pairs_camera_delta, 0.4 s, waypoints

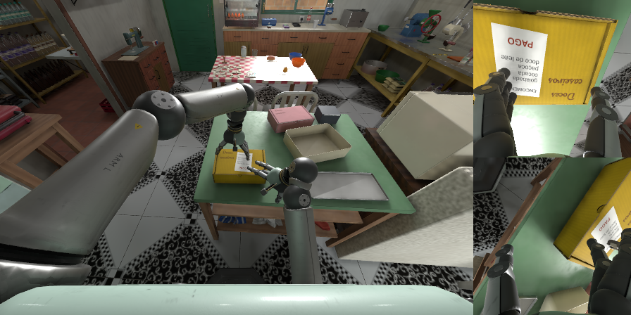R 127 118 660, -27 34 90, -59 -80 13, 125, tips 0 -76 145, 23 102 129, 0 67 150, -23 102 129. L -19 -21 758, -7 65 76, -100 -7 -4, 126, tips 0 76 145, 23 -74 146, 0 -74 147, -23 -70 148. Base. Head 0 49. Camera 661, 0 -66 -75

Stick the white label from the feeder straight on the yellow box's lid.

R: position x=+43 y=+38 z=-43 rotation rx=+4.8 ry=+4.8 rz=+11.3 grip=+2 index index_x=+0 index_y=-1 index_z=+1 middle middle_x=+0 middle_y=+7 middle_z=-3 ring ring_x=+0 ring_y=+0 ring_z=+0 | L: position x=+2 y=+9 z=+5 rotation rx=-0.2 ry=+0.0 rz=+0.0 thumb thumb_x=+0 thumb_y=+0 thumb_z=+0 index index_x=+0 index_y=+0 index_z=+0 middle middle_x=+0 middle_y=+0 middle_z=+0 ring ring_x=+0 ring_y=-4 ring_z=-1 | base forward=+0 left=+0 turn_left=+0.0 | head pan=+0.1 tilt=+0.0
